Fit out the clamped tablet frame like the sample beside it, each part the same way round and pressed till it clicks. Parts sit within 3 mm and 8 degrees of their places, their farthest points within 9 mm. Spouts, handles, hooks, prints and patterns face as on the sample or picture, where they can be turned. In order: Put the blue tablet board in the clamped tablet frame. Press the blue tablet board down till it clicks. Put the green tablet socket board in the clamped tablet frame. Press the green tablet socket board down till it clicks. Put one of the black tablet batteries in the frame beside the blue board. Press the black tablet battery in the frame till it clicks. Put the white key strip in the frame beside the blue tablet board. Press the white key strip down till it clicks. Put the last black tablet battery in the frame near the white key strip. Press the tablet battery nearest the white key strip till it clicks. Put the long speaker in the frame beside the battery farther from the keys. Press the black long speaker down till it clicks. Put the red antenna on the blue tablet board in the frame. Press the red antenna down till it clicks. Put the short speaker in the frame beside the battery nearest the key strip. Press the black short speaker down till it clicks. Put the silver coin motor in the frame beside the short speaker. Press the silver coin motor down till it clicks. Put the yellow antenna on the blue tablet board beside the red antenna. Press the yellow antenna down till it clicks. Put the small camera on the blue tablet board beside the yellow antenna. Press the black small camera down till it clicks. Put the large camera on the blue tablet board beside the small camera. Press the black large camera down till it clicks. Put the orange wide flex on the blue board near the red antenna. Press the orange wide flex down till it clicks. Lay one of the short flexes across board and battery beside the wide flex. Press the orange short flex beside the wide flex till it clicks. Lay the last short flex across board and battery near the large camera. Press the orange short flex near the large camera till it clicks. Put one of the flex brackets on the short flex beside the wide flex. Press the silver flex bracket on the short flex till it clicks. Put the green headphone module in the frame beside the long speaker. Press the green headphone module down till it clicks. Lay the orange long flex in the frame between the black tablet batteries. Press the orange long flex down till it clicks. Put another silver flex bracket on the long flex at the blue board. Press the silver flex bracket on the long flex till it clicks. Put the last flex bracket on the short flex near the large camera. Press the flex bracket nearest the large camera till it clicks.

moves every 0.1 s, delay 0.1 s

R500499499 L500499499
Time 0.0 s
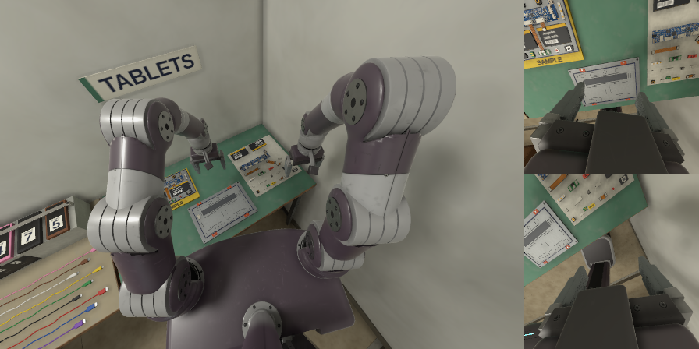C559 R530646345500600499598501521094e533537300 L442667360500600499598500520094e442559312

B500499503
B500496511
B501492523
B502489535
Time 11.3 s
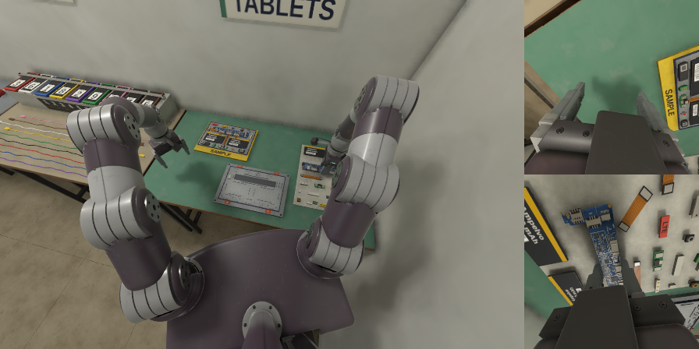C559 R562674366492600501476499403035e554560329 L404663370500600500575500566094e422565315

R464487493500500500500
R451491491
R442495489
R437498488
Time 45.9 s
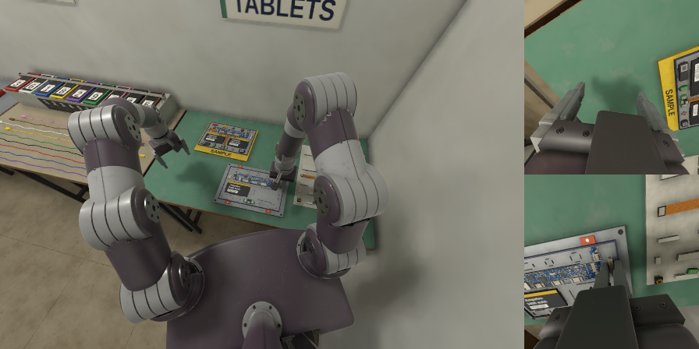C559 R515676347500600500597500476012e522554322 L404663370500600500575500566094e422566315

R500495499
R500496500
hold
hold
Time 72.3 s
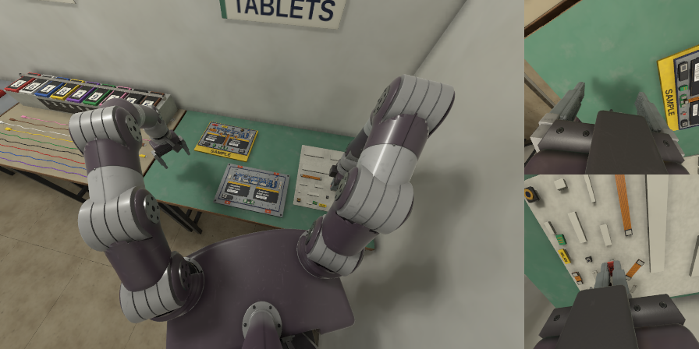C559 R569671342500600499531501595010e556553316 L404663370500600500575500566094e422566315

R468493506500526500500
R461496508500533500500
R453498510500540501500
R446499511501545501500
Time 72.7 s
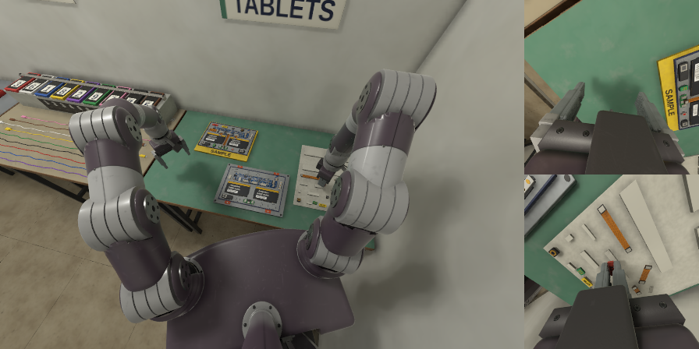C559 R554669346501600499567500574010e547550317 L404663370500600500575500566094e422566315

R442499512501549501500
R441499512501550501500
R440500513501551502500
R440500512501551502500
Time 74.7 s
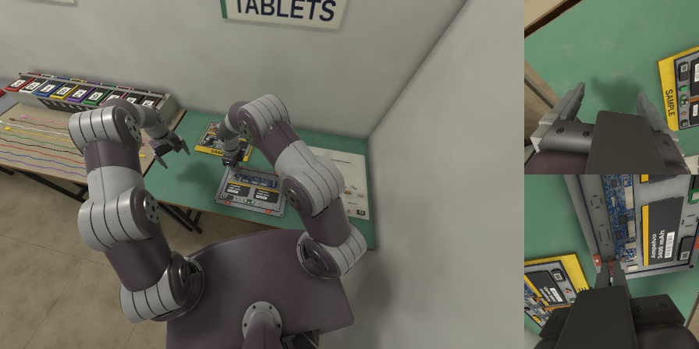C559 R466673366500600499476499403010e496569326 L404664370500600500575500566094e423566315

hold
hold
hold
R502499499
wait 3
R502501500
R503503500500501500500
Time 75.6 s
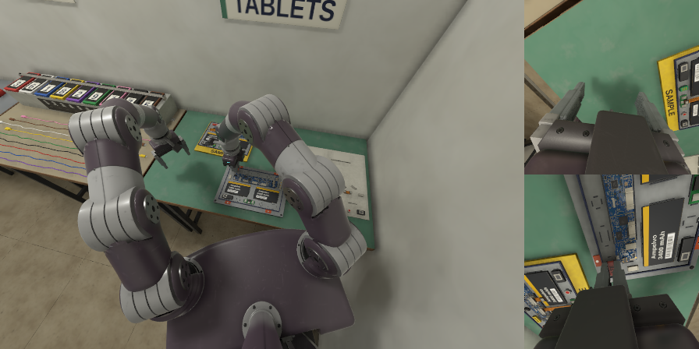C559 R466673366500600499476499403010e496569326 L404664370500600500575500566094e423566315

R503504500
R502504499
R501503499
R500503499500500501510
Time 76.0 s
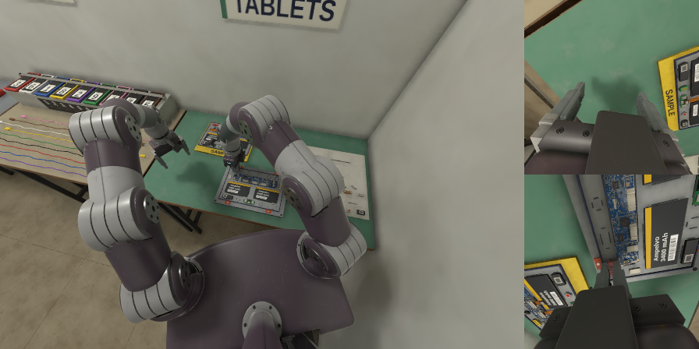C559 R467675366500600499475499403010e496570327 L404664370500600500575500566094e423566315

R501501499500500501505
hold
R501499499
R501497500
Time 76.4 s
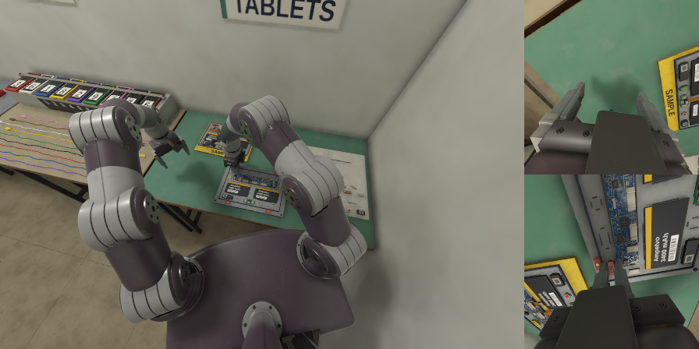C559 R467676366500600499475499403015e496570327 L404664370500600500575500566094e423566315

R501496501
R500496502
hold
hold
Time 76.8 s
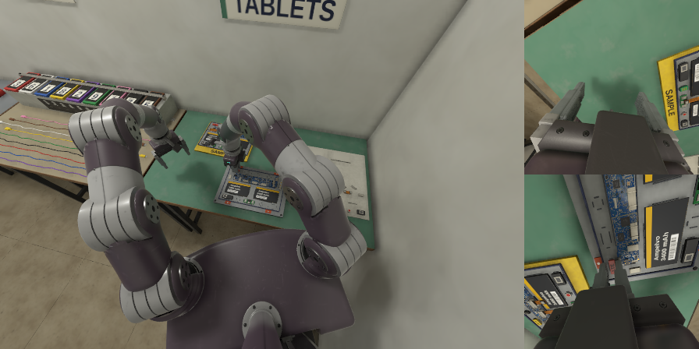C559 R467675367500600499475499403015e496570327 L404664370500600500575500566094e423566315

hold
R501499499500500500485
hold
hold
hold
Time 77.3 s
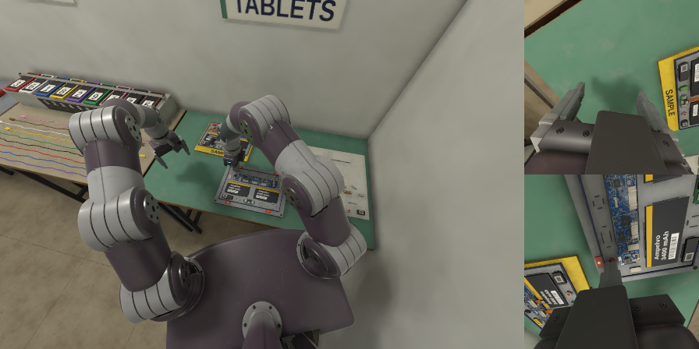C559 R467674367500600499475499403000e496570327 L404664370500600500575500566094e423566315

R501502499
R502506498
R502509498
R503512497
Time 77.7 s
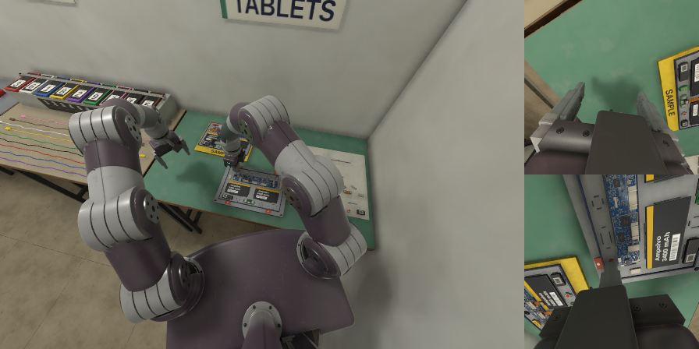C559 R467676367500600499475499403000e496570327 L404664370500600500575500566094e423566315

R503514497
R504515497
hold
hold
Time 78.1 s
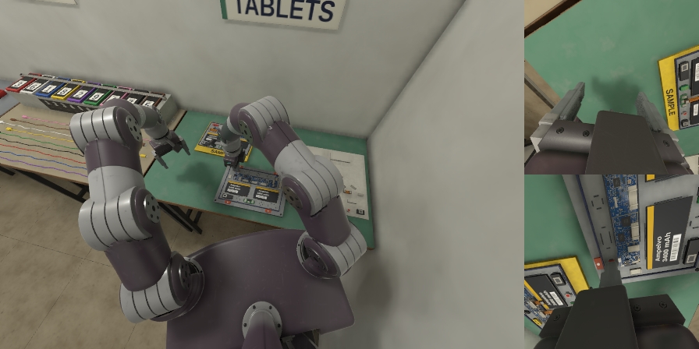C558 R467676368499600500475500403000e496571328 L404664370500600500575500566094e422566317

hold
R503509498
R502504498
R501498499
R502492499500500500534
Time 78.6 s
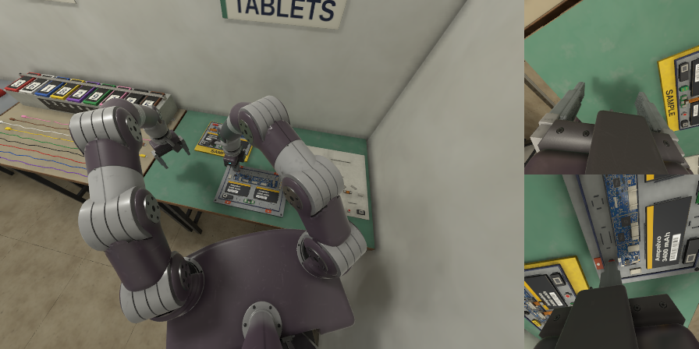C559 R467675367500600499475499403000e496570327 L404664370500600500575500566094e423566315

R504487498
R508486496
R514488494
R520491492
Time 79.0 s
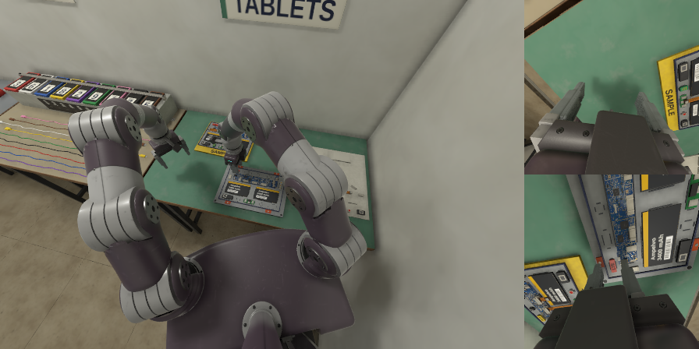C559 R469671366499600499476499403034e498567326 L404663370500600500575500566094e423566315

R527494489
R534496486
R542498483
R549499480
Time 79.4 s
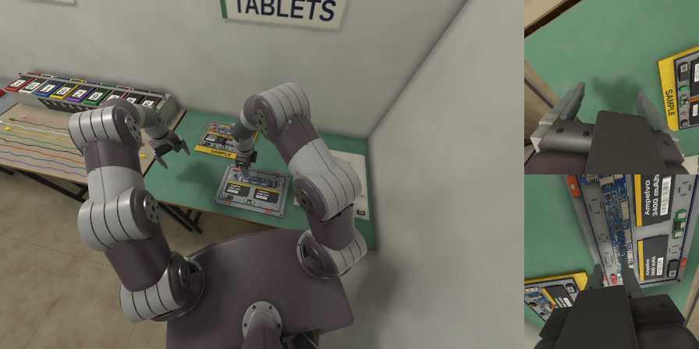C559 R481669361499600499475499403034e504561323 L404664370500600500575500566094e423566315

R555499478e526482495 Le500502501
R559499476
R561499476
R561500475
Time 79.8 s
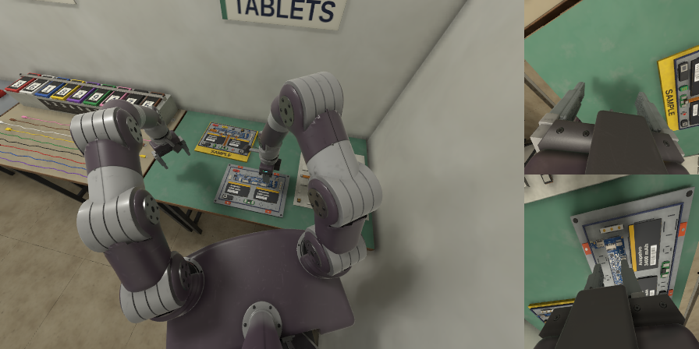C559 R504670352499600500475499403034e515553320 L404664370500600500575500566094e422567315

R561499475
R562499475
R562500475
R562500475
